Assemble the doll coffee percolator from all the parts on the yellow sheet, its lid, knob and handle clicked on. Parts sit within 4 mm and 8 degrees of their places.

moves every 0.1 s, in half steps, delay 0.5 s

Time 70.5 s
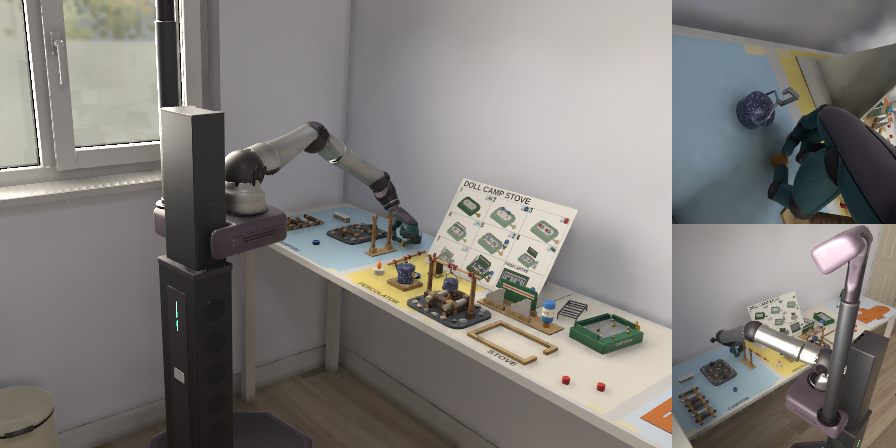C518 R565684773491597478594500465004t518531607i518558609m506544570r490540562l479540556e485588741

R501482497t500512493i503483489m500501498
R504460498t501515491i504480486m500501498r500501499l500501499
R504432498t501517490i505478485l500501499
R505410496t501518489r499501499
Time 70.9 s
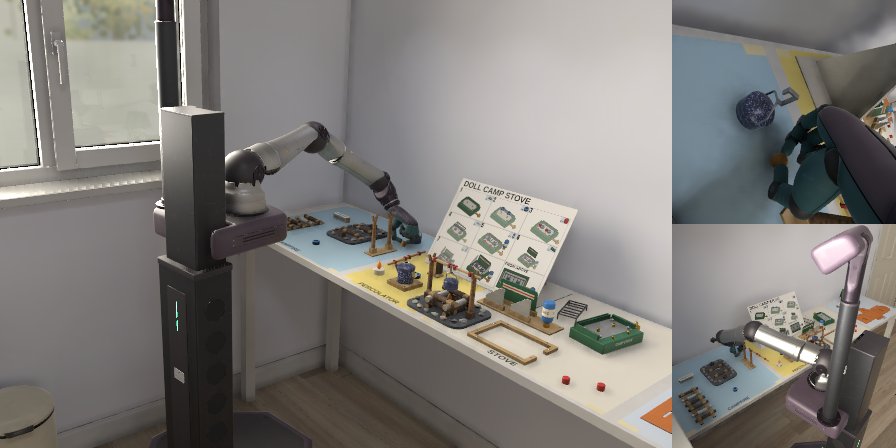C518 R566684773491597478594500465004t518531607i519558609m506544566r490540559l479540553e485588741

R508390493r499501499
R510378487t501517489i505480485m500501499
R513374473t500512492i504483489r500501498l500500499
R515378453500498500500t500508494i503487492m500501499
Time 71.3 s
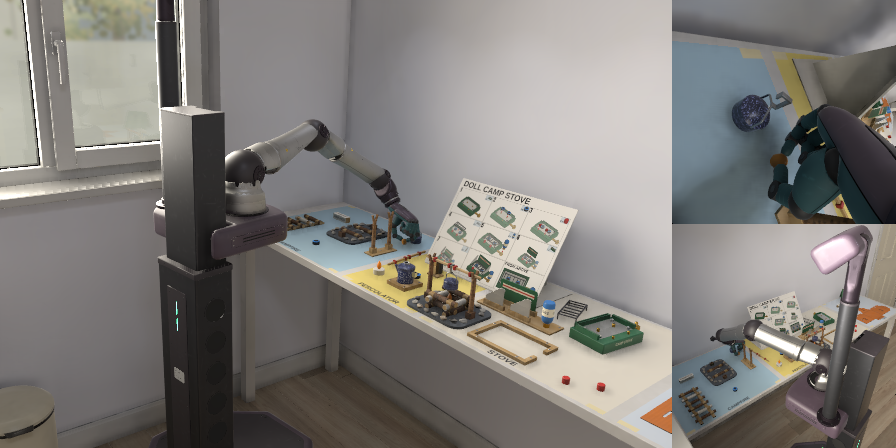C518 R566679773491597478594500465005t518531608i518557609m506545563r490542557l478541552e484585741

R517398424498496501500r500501499
R518422400500492500500
R514452380500490500500
R507474370500488500500
